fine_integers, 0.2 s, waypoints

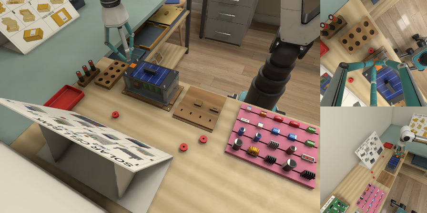R 418 -555 944, 1 2 -100, -38 92 2, 6, tips 0 -7 199, 8 5 199, -10 6 199. Base. Camera 872 -144 1409, -52 -32 -79, -45 89 -7
41845,-55471,94400,-6075,30722,357,618,0,-730,19934,812,477,19941,-1033,562,19898,0,0,0

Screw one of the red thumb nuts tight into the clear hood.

41734,-57725,89888,2,31419,308,0,0,-281,19934,415,280,19941,-735,363,19898,-8,18,-3
